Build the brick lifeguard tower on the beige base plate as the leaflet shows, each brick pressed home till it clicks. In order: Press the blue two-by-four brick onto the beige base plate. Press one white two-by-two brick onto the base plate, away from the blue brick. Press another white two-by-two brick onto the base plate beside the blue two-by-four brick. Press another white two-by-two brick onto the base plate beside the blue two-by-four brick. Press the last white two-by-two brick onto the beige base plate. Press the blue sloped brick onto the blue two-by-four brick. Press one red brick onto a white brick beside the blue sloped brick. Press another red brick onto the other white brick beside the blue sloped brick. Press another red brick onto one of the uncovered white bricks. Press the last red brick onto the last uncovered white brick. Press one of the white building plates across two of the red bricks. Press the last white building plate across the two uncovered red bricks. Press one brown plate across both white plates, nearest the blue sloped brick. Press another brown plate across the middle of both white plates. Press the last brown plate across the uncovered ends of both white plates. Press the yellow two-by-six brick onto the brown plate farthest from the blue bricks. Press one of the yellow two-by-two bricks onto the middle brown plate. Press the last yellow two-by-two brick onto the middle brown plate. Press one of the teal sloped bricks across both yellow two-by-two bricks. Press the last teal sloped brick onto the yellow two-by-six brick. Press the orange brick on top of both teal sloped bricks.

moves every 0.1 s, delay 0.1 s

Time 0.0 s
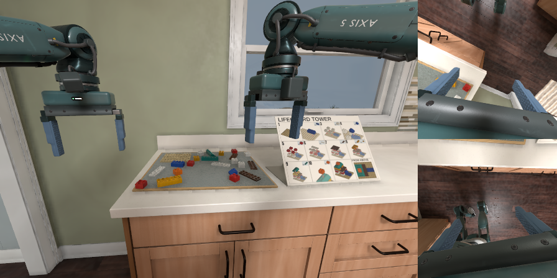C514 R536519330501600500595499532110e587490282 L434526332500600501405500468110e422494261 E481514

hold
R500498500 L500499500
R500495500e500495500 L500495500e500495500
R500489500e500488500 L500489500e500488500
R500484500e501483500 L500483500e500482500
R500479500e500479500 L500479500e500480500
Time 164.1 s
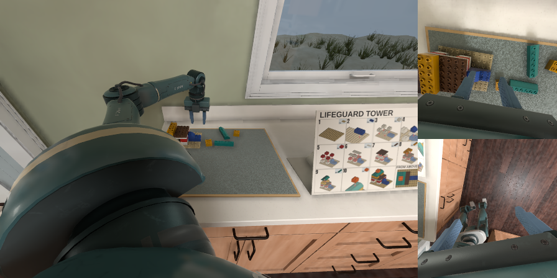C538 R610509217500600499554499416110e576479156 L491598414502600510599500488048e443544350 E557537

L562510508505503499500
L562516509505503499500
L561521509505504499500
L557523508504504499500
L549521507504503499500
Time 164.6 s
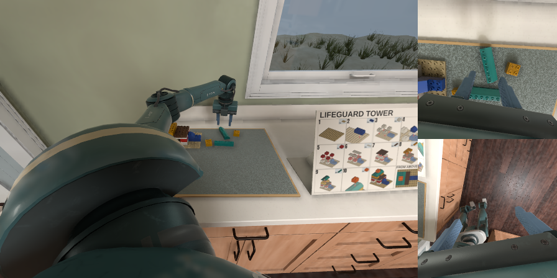C538 R610509217500600499554499416110e576479156 L524603418504598518598499481048e469550355 E557537

L532515504
L517509502502501500500
L505504502
hold
hold
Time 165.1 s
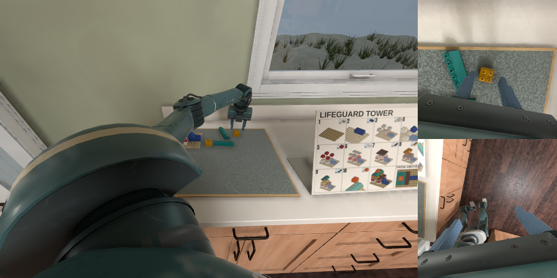C538 R610509217500600499554499416110e576479156 L539610420505598522598500478048e485553354 E557537

hold
L500506500
L500512500500500499500
L500514500
L499513500
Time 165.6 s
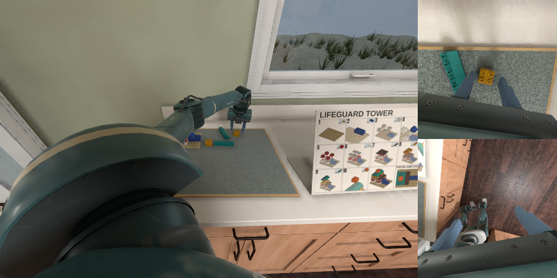C538 R610509217500600499554499416110e576479156 L539614420506597522598499478048e485555353 E557537

L500511500
L500509500
L500506500
hold
hold
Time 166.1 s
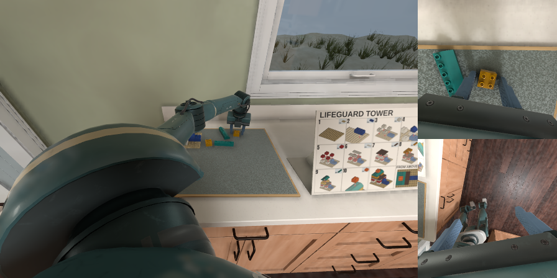C538 R610509217500600499554499416110e576479156 L539618420506597522598499478048e486557353 E557537

L500499500500500500460
L500500500500500500460
L500500500500500500460
L500500500500500500464
hold
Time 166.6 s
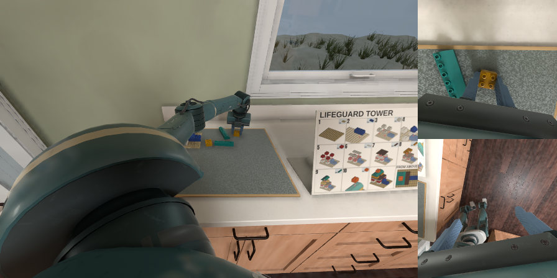C538 R610509217500600499554499416110e576479156 L539618420506597522598499478031e486557353 E557537

hold
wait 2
L496495500500502500500
L490488499500505500500
L475477499500513500500
L460468498500521500500
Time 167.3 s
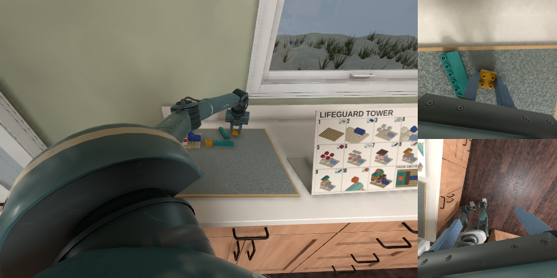C538 R610509217500600499554499416110e576479156 L536615420507597522596499473031e482556354 E557537

L448463498499528500500
L442464497499532500500
L439473496499533500500
L439483496499533501500
L439492496499533501500
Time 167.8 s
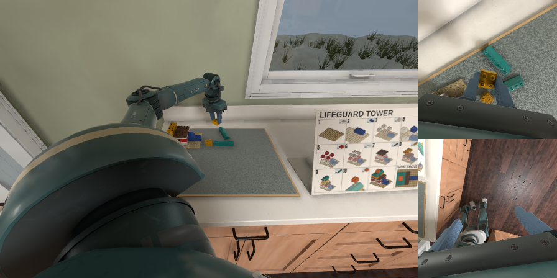C538 R610509217500600499554500416110e576479156 L508598419516597516570500428031e453547353 E557537

L439498496499533500500
L438499496500533500500
L440499496500533500500
L445499496500531500500
L452500497500526500500
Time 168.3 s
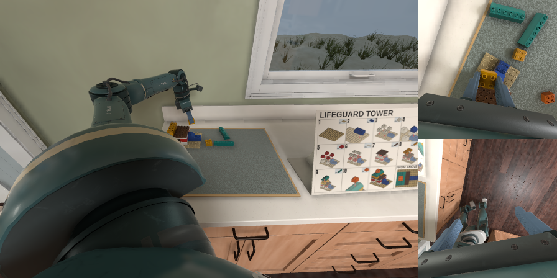C538 R610509217500600499554500416110e576479156 L476597417522597505517501402031e435540346 E557537

L467500498500518500500
L482500499500510500500
hold
L498500500
hold
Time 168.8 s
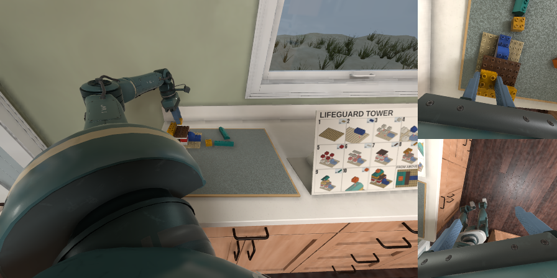C538 R610509217500600499554499416110e576479156 L464597416523597500495501400031e432538344 E557537

hold
L501506501
L501511501
L500513501
L499512501
L499509501
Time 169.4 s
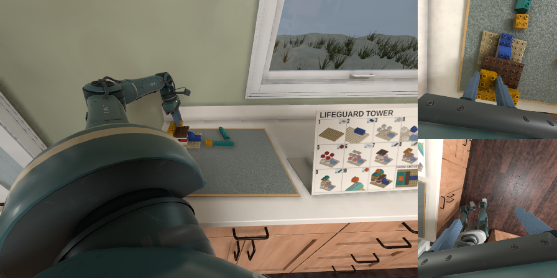C538 R610509217500600499554499416110e576479156 L464602417523597500495501400031e433539345 E557537

L500506500
L499502500
L498501500
L499501499
L501500498
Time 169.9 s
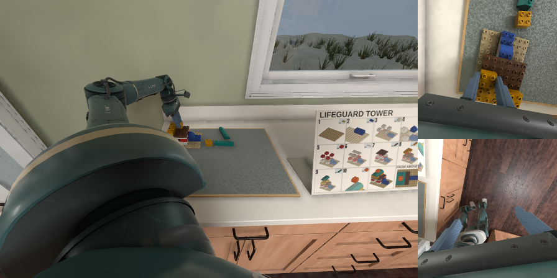C538 R610509217500600499554499416110e576479156 L464603417523597500495501400031e433539345 E557537

L501500500
L500501503
L500506502
L500511499500500501500
L500512498
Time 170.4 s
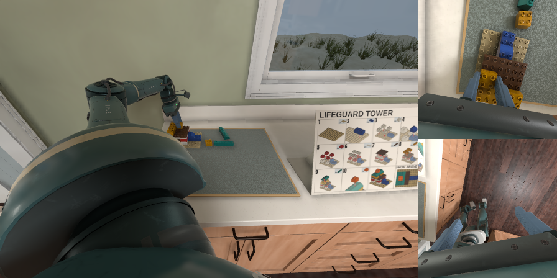C538 R610509217500600500554500416110e576479156 L464604417523597501495502400031e433539345 E557537

hold
hold
L500504499
L500501500
L500500500
L500500500500500500510
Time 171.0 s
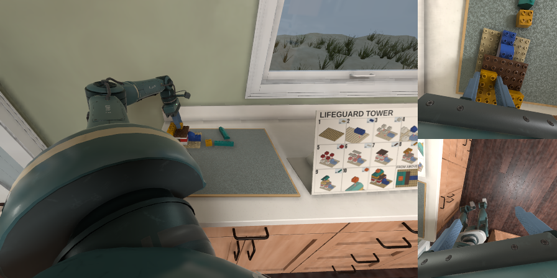C538 R610509217500600499554499416110e576479156 L464604417522598500495501400031e433539345 E557537

hold
hold
hold
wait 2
L500494500
L500488500
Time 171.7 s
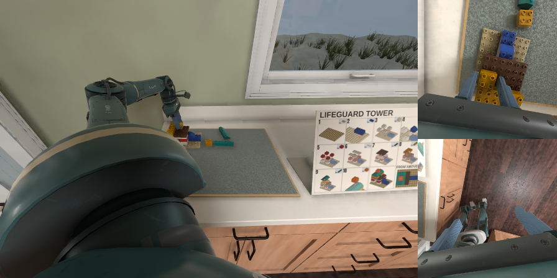C538 R610509217500600499554499416110e576479156 L464604417522598500495501400041e433539345 E557537

L500483500
L503483499500500500507
L510489496500499501500
L520497491500497503500
L534506485500495506500
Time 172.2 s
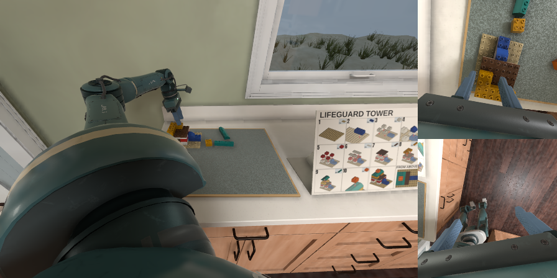C538 R610509217500600499554499416110e576479156 L468597415520598501497501400048e432538344 E557537

L545512480500493508500
L552518477499492509500
L552522477499492509500
L548524478499493508500
L540522481500494507500e522513511
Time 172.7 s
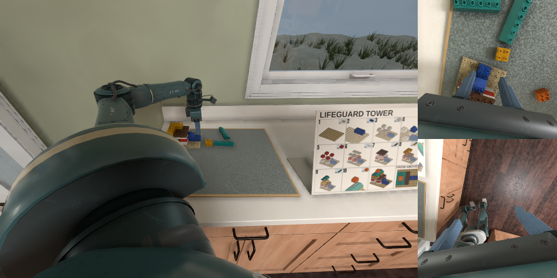C538 R610509217500600499554499416110e576479156 L491605405506600501509501400048e437542347 E557537

L527516488500496504500
L515508494500498502500
L505504498
L501501499
hold
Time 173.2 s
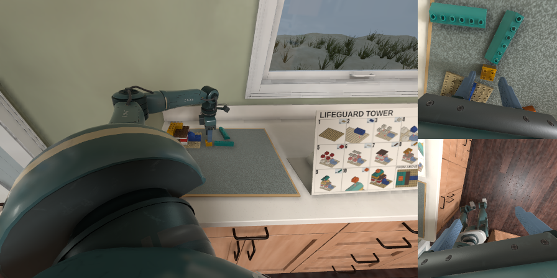C538 R610509217500600499554499416110e576479156 L501611400500600501514501401048e444546350 E557537

hold
L500506499
L499512498
L499514499
L499513499499499500500
L500511500
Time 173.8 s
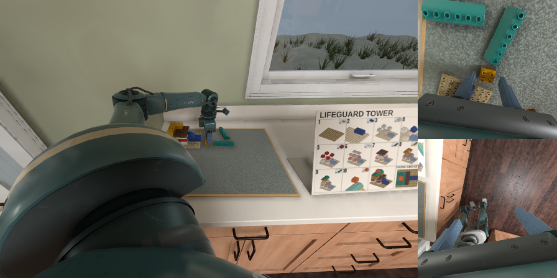C538 R610509217500600499554499416110e576479156 L501615399500600501514501401048e445547350 E557537

L500510500
hold
hold
hold
L500500500501500500460
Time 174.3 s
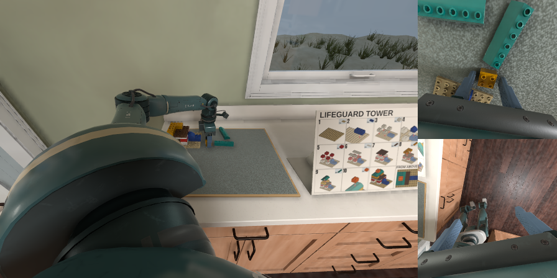C538 R610509217500600499554499416110e576479156 L501619399501600500515500401048e445548350 E557537

L500500500501500500460
L500500500500500500460
L500500500500500500465
hold
hold
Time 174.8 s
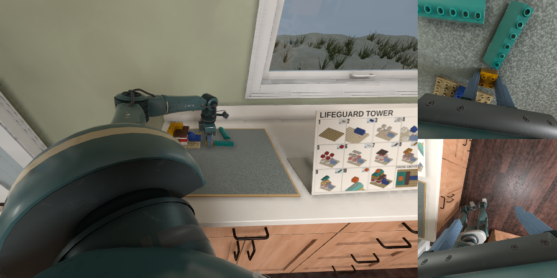C538 R610509217500600499554499416110e576479156 L501619399501600501515501401031e445548350 E557537

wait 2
L500495500
L499488500
L495477501500501500500
L487469501499502500500
L472464501499504500500
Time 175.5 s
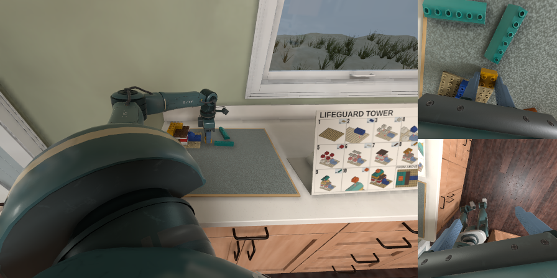C538 R610509217500600499554499416110e576479156 L498610400500600501513501401031e442545349 E557537

L457465501500507500500
L446473501500508500500
L442482501499509500500
L446491501499508500500
L454497501500507500500e480490485
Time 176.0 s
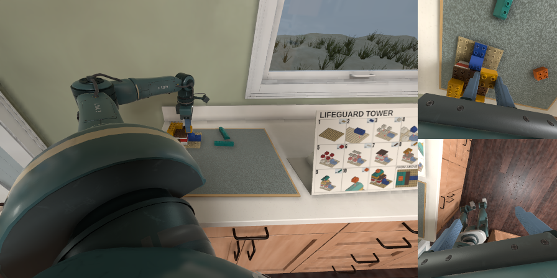C538 R610509217500600499554499416110e576479156 L472598400501600501499501400031e426534340 E557537

L469500501500505501500e488495490
L483500501
hold
L498500500500500500500
hold
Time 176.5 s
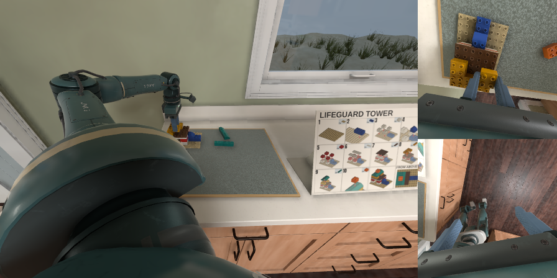C538 R610509217500600499554499416110e576479156 L463598401500600501495501400031e423533337 E557537

hold
L500505500
L500510501500499499500
L500513501
L500512501
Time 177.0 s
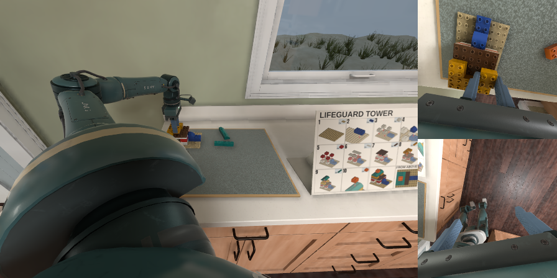C538 R610509217500600499554499416110e576479156 L462601401501600501496501400031e423533337 E557537

L500509500
L500505500
L498502500
L497502500
L499501499
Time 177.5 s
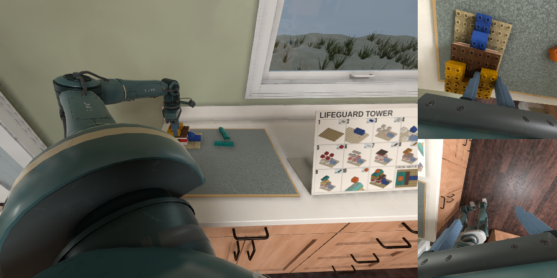C538 R610509217500600499554500416110e576480156 L462604401501600501495501400031e423533338 E557537

L501501498
L502501500
L501501502
L500506502
L499511500500500501500
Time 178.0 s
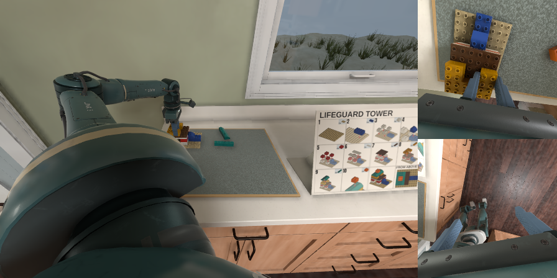C538 R610509217500600499554500416110e576480156 L462604401501600501495501400031e423533338 E557537

L499511499
hold
L499509499
hold
L499508499
L499504499
L500501500
L500500500500500500500
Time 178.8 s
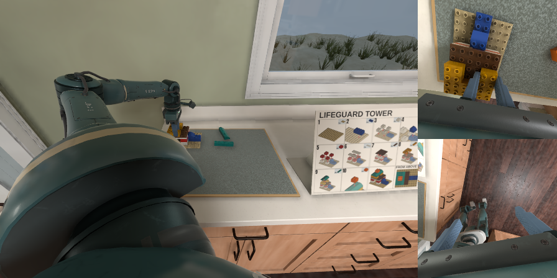C538 R610509217500600499554500416110e576480156 L462605401501600501496501400031e423533338 E557537

L500500500500500500510
hold
hold
hold
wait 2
L500493500
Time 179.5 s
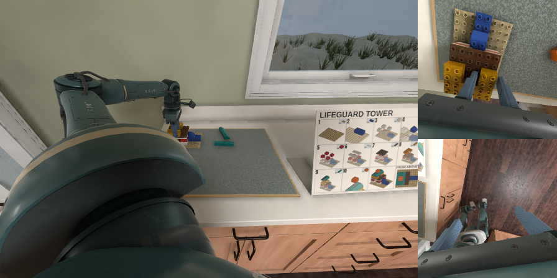C538 R610509217500600499554499416110e576479156 L462605401500600501496501400041e424533338 E557537

L500487500
L501483500
L505484501500499499540
L517490506500498498540
L530497511500496497540
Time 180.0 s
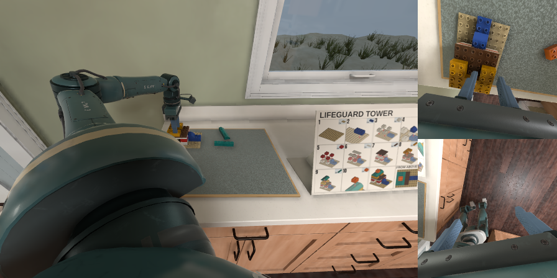C538 R610509217500600499554499416110e576479156 L464598402501600501497501400047e424533338 E557537

L546501516500493495540
L557501520500491494540
L563504521500491494540
L563508522501491494532
L563515522502491493500
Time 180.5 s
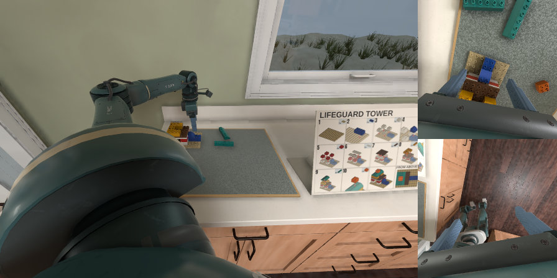C538 R610509217500600499554499416110e576479156 L487598409510600501508500400087e438542347 E557537

L562521522502491493500
L557524520502492494500
L551522518502493495500
L535516513502495496500
L519510508
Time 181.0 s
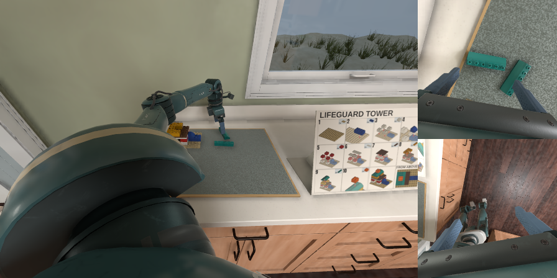C538 R610509217500600499554499416110e576479156 L520609420521598505524500403110e468553354 E557537

L506505504501499499500
hold
hold
hold
hold
L499506501
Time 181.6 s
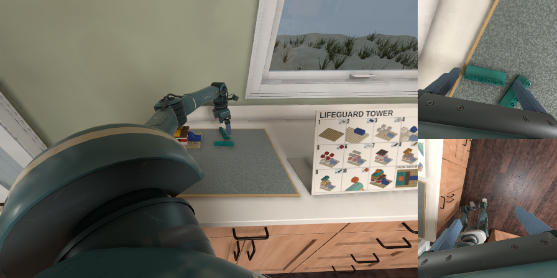C538 R610509217500600499554499416110e576479156 L523610422522597506526500403110e471554355 E557537

L499512501
L499514500
L499512500500499500500
L500510500
L500509500
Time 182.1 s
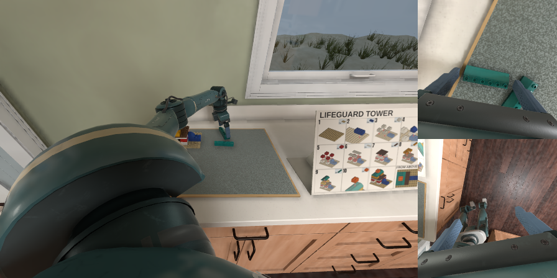C538 R610509217500600499554499416110e576479156 L523616422522597506527500404110e472556354 E557537

L500506500
hold
hold
L500500500500500500460
L500500500500500500460
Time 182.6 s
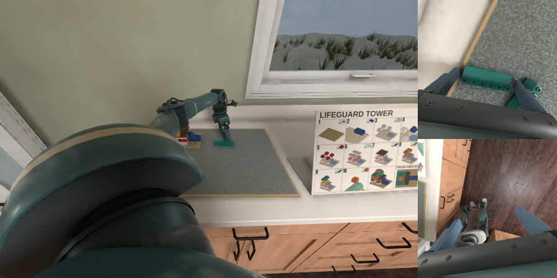C538 R610509217500600499554499416110e576479156 L523618422522597506527500404110e472556354 E557537

L500500500500500500460
L500500500500500500460
L500500500500500500490
L500500500500500500490
L500500500500500500490
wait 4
L497495499500501500500
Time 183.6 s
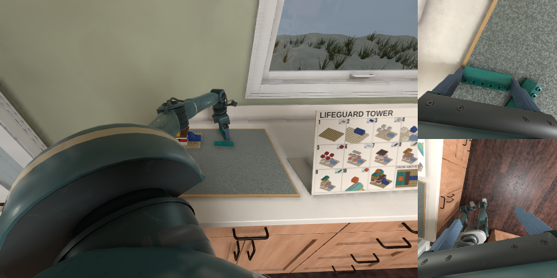C538 R610509217500600499554499416110e576479156 L523618422522597506527500404095e472556354 E557537

L491489498500502500500
L476478495500504500500
L462469492500506500500
L450463489500507500500
L444464487499508500500
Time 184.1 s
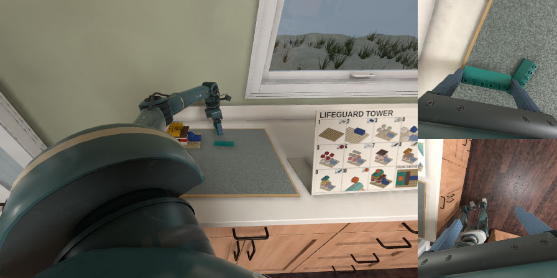C538 R610509217500600499554499416110e576479156 L508606419522597506519501402095e454550353 E557537

L441470486499509500500
L440478486499510500500
L440488486499510500500
L441495487499509500500e464478480
L447499488500508500500e471482481
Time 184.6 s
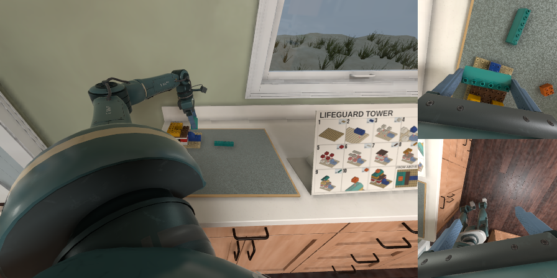C538 R610509217500600499554500416110e576479156 L477596412523597501502501400095e431538344 E557537

L455499490500507500500
L470500493
L484500496499502500500
L494500498
L498500500
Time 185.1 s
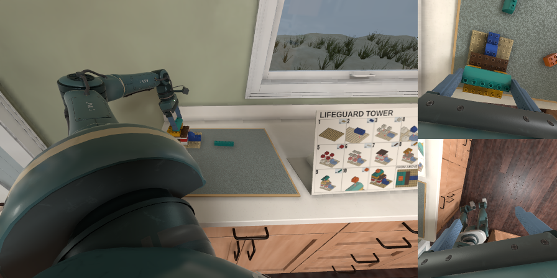C538 R610509217500600499554499416110e576479156 L463596409523597499495501400095e425533339 E557537

hold
hold
L501503501
L502505501500499501500
L501506501
L500504500
